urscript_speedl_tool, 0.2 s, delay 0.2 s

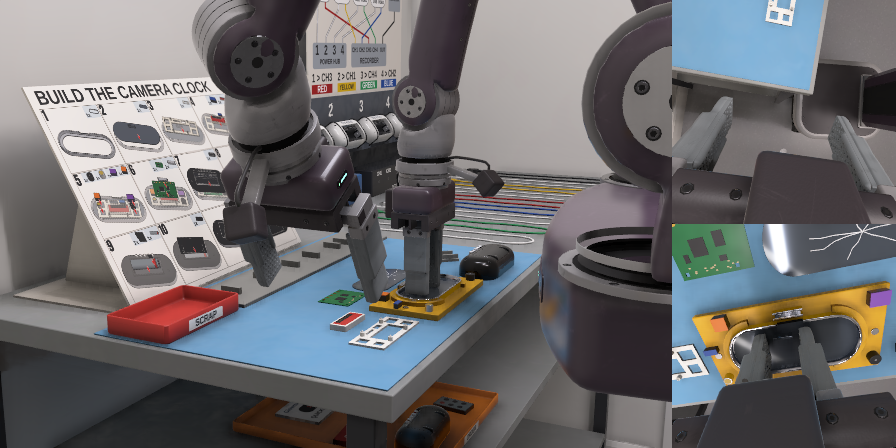R 108 283 1026, 0 100 0, 45 -1 89, 29. L -14 189 708, 22 87 45, 89 1 -45, 94. Base. Camera 1089, 0 20 98, 100 0 0

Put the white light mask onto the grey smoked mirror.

speedl(in_tool([0.000, 0.003, -0.030, 0.00, 0.00, 0.00]), a=5) # right
rq_move(168) # right
speedl(in_tool([0.000, 0.000, 0.000, 0.00, 0.00, 0.00]), a=5) # left
rq_move(0) # left
set_base([0.000, 0.000, 0.00])
